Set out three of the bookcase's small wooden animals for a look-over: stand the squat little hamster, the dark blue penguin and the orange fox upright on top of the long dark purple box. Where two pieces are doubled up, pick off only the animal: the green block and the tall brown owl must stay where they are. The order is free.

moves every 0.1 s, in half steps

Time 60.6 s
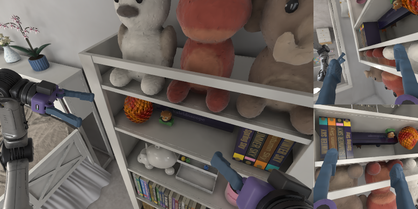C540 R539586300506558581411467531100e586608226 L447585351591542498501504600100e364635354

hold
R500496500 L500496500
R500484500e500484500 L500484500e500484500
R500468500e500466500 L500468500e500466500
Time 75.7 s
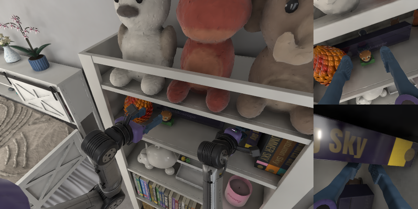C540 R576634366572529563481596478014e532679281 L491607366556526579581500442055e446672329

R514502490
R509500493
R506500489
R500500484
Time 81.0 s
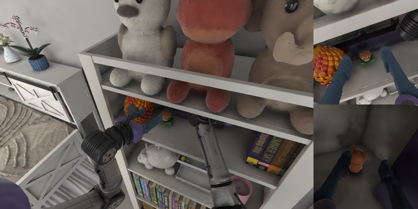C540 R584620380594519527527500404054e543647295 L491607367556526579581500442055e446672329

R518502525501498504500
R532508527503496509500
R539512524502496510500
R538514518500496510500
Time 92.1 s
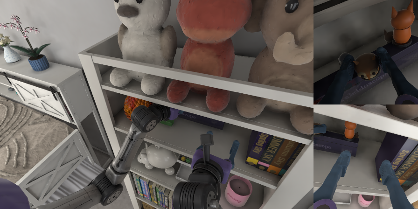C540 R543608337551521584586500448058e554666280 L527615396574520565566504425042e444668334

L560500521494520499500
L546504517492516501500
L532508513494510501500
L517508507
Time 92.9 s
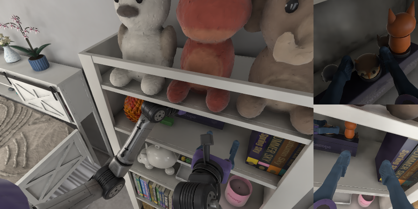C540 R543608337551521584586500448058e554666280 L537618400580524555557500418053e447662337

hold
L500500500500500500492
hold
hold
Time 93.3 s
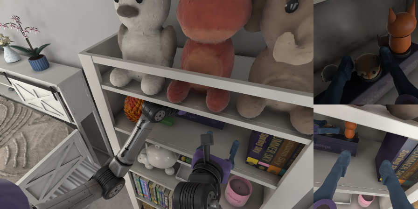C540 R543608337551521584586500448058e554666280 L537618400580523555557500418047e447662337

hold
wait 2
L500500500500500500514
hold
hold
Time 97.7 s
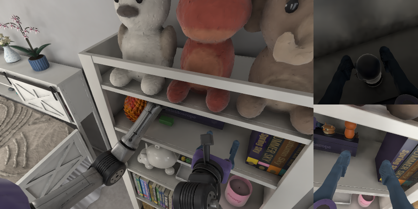C540 R543608337551521584586500448058e554666280 L528628428551544574583498444046e449647341

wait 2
L500502500
hold
L500502500500500500492
hold
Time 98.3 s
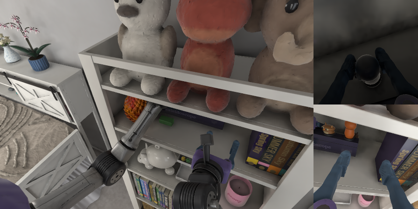C540 R543608337551521584586500448058e554666280 L528628428551544574583498444037e449647341

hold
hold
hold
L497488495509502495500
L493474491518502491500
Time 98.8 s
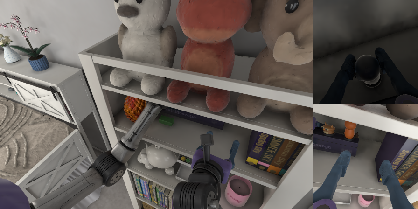C540 R543609337551521584586500448058e554666280 L528627427552541575583498444037e449649341

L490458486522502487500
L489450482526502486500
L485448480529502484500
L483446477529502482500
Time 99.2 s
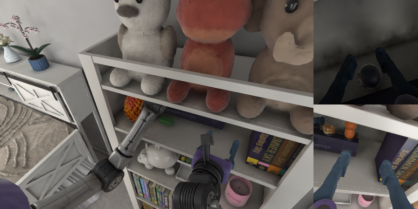C540 R543608337551521584586500448058e554666280 L525617423557520580582500442038e446657340

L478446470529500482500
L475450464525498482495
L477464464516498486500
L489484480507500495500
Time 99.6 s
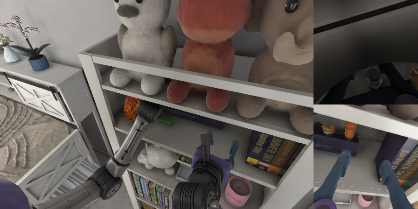C540 R543608337551521584586500448058e554666280 L519607416557499582582500443030e443665337

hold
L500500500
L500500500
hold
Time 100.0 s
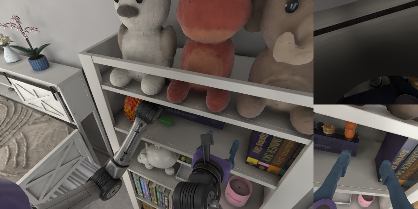C540 R543608337551521584586500448058e554666280 L519606415558498582582500442031e443665337

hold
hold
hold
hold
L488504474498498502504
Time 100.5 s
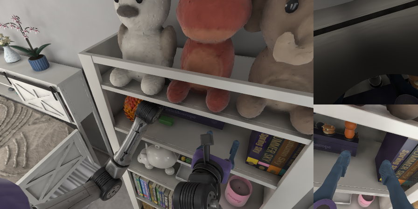C540 R543608337551521584586500448058e554666280 L519606416558498582582500442031e443665337

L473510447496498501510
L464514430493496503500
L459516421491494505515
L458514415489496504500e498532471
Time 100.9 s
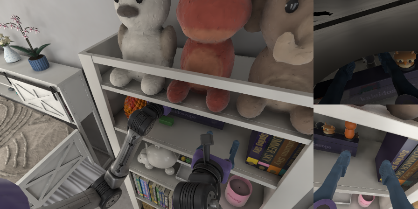C540 R543608337551521584586500448058e554666280 L512609401555503583583499445048e442673331

L460510415487496506504e489516494
L464504428482496509500e497496508
L470496443480496513503e515478508
L480488457480498515500e519460519
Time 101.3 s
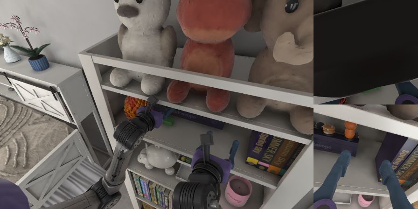C540 R543608337551521584586500448058e554666280 L504610385553517583585498447055e442674331

L486482470479500517500e517446533
L491480480477500517500e522440530
L494482487480502513500
L497488491487502508500
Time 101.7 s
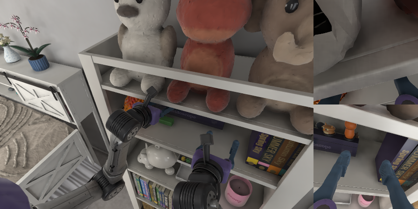C540 R543608337551521584586500448058e554666280 L501606380550535579585500447055e447662336

L498496498495500503503
L500500500500500502503
L500500502500500500500
hold
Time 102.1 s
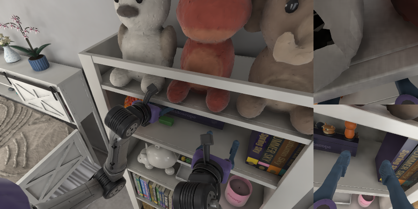C540 R543608337551521584586500448058e554666280 L501605379550537578584500446058e448660336

L500500500
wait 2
L505518507509498495497
L508534515516498490500
L511536524516500490500
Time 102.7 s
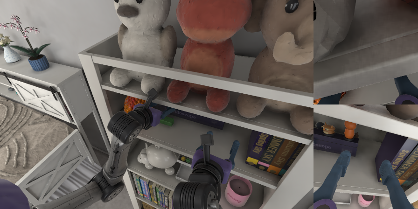C540 R543608337551521584586500448058e554666280 L502609381550531581585500447057e445666335

L517532533513500492500
L527536553511500494500
L538534570509502495500
L539526575507504497500
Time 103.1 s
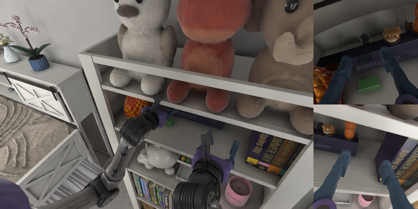C540 R543609337551521584586500448058e554666280 L508616392552521583585501447055e439673334

L538518572
L530514559500502498500
L522512544500502498500
L511514524
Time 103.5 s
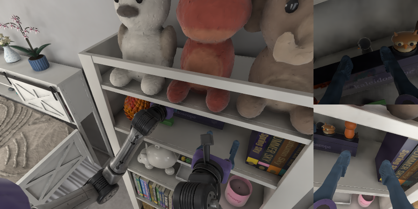C540 R543609337551521584586500448058e554666280 L515620405553520582584500446055e439670336

L503516507
L503510507
L508510513
L509510520
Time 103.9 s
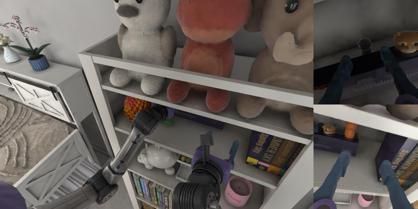C540 R543608337551520584586500448058e554666280 L516621407554518582584500445055e439670336

L511508522
L506498515
L503486507
L502484502
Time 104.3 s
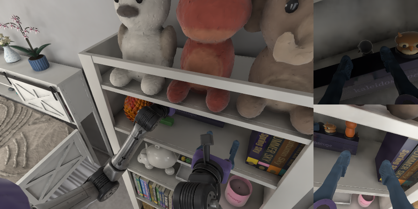C540 R543609337551521584586500448058e554666280 L517620410554519582584500445055e440668338

L500492498
hold
hold
L511496520500502500500
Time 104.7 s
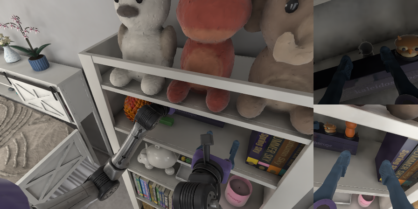C540 R543608337551521584586500448058e554666280 L517619410554519582584500445055e440667338

L522492542502504502497
L528498555499506506500
L531506561497506508500
L530516557493502507500
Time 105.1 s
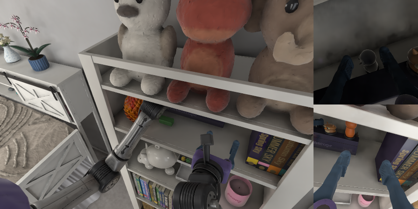C540 R543608337551521584586500448058e554666280 L523619421556522580582503442052e442658342

L527526549487496508500
L523534538480492509500
L516536529478490509500
L511532520480490509500
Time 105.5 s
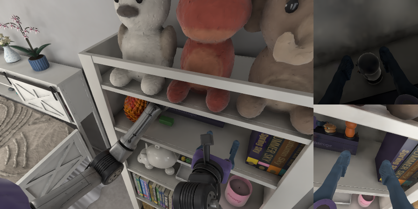C540 R543608337551521584586500448058e554666280 L528626430550536579584501446052e447647343

L506524511485492508500
L503512505491496503500
hold
hold
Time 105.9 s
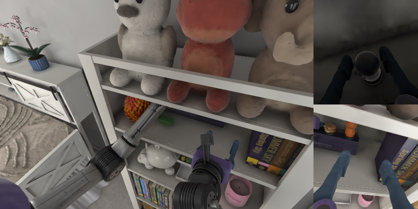C540 R543608337551521584586500448058e554666280 L529629432546543578586500449052e450642343

L500500500500500500479
hold
hold
hold
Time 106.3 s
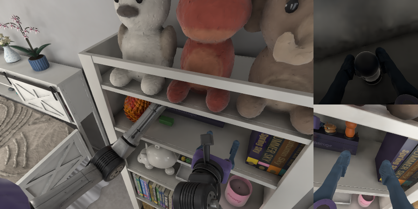C540 R543608337551521584586500448058e554666280 L530629432546543578586500449039e450642343

hold
hold
hold
L500500500500500500490
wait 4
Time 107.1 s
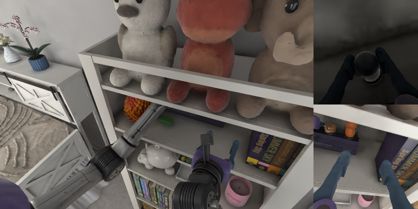C540 R543608337551521584586500448058e554666280 L530629432546543578586500449038e450642343

L497488493507500495500
L493476491516500490500
L491470491518500489500
L490466488520500487500
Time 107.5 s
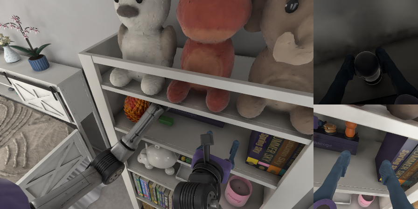C540 R543608337551521584586500448058e554666280 L528625430548533581586499449038e448647343

L490462486522500487500
L488462486522500487500
L488460484520500487500
L487458482520500487500e484524502
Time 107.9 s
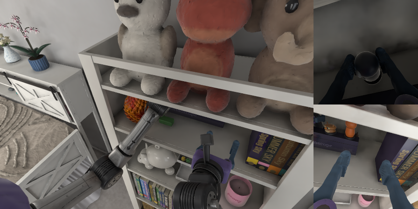C540 R543608337551521584586500448058e554666280 L526616427551515585586499449038e445655342

L483456475522500487500
L480456471522502489500
L477464464515502492500
L474476460509500495500
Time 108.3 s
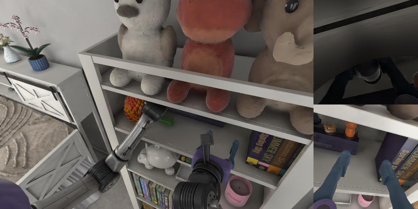C540 R543608337551521584586500448058e554666280 L521607420552498585585499448038e441661341

L471490451502500498500
L470500447495500503500
L475504454493500505500
L481506465491500507500
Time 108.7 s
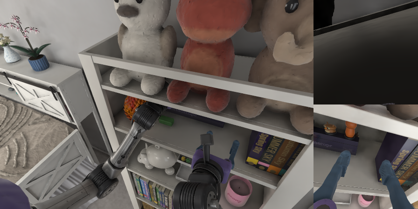C540 R543608337551521584586500448058e554666280 L515606409552499585585500448038e439667339

L491506482
hold
L500500500
hold
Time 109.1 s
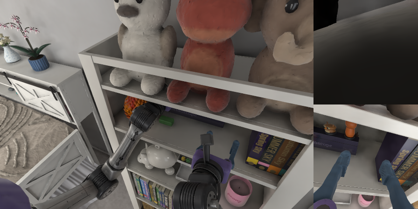C540 R543609337551521584586500448058e554666280 L513606407552503585585500448038e439667339

L500500500
L501502504
L503504507
L503504507
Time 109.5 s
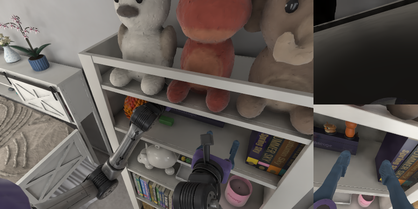C540 R543608337551521584586500448058e554666280 L514607408552503585585500448038e439667339

L502506502500500500510
L503504507
L508504513
L509502518
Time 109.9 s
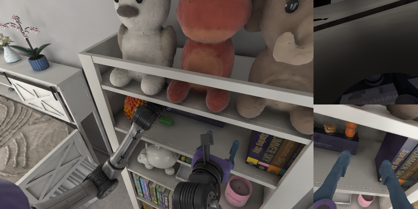C540 R543608337551521584586500448058e554666280 L515608410552503585585500448049e439667339

L512504516
L510504516500500500492
L508504513
L505504509
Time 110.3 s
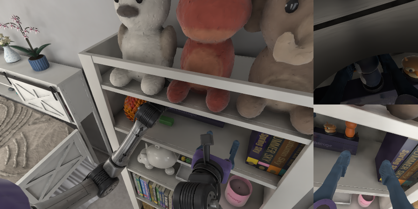C540 R543608337551521584586500448058e554666280 L517609413552503585585500448042e440665340

hold
hold
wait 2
L500500500500500500525
hold
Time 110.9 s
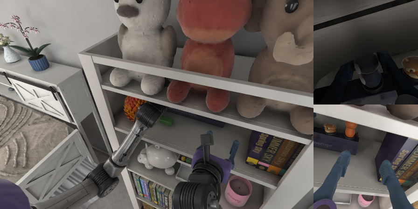C540 R543608337551521584586500448058e554666280 L517609413552503585585500448051e440665340

hold
hold
L496500489
L484502471498500502500
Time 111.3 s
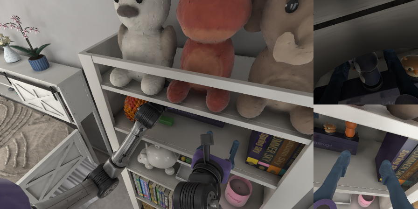C540 R543609337551521584586500448058e554666280 L516609411552503585585500448066e440666339

L471502451496500501500
L463502434496500501500e486528488
L459502423495500503500
L456504417493500505500
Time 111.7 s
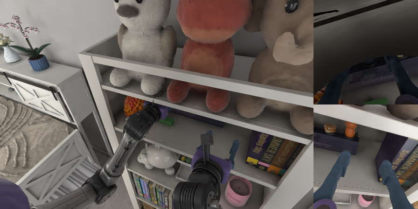C540 R543608337551521584586500448058e554666280 L508610396552507585585500448066e437672337

L454502414491500505500
L454498412491500505500
L454496412489500506500
L454494414489502508500
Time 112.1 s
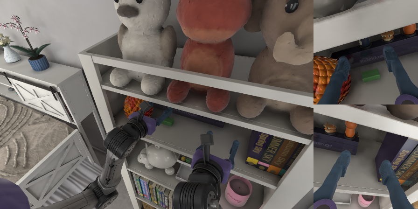C540 R543608337551521584586500448058e554666280 L497609377552515584585500447066e438675333

L459492421489502508500e520484499
L466492432489500506500
L477494454493500505500
L491498480
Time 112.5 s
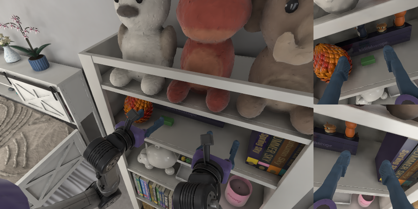C540 R543608337551521584586500448058e554666280 L491608364553522582584500446066e442672332

L499500496
hold
hold
hold
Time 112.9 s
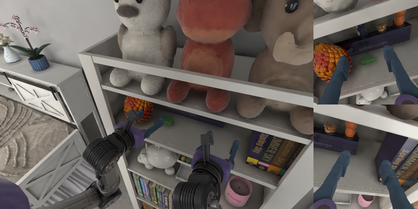C540 R543608337551521584586500448058e554666280 L491608364552522582584500446066e442672332

hold
hold
hold
